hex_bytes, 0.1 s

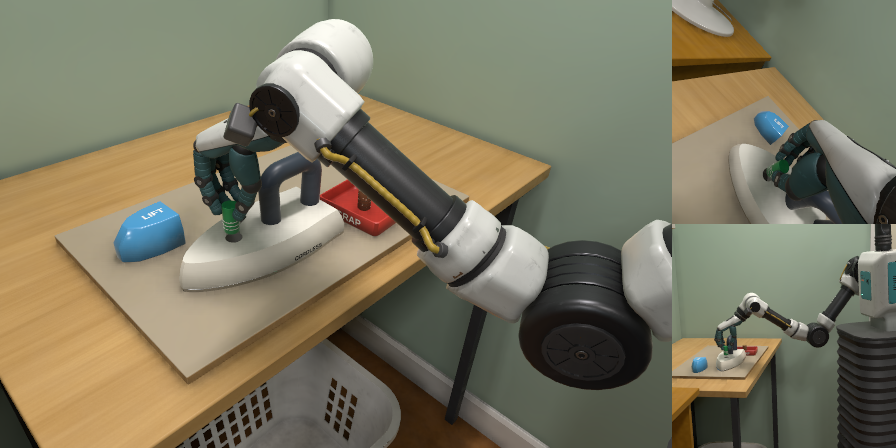R -115 331 514, -7 100 5, -87 -9 49, 13, tips 15 33 124, 21 60 126, 4 61 126, -12 56 122, -28 57 109. Base. Camera 431, 2 56 83, 100 -4 0

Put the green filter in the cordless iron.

8017FB81B7FD7F27FFFFF800800800800800800800800800800800800800800800800800800
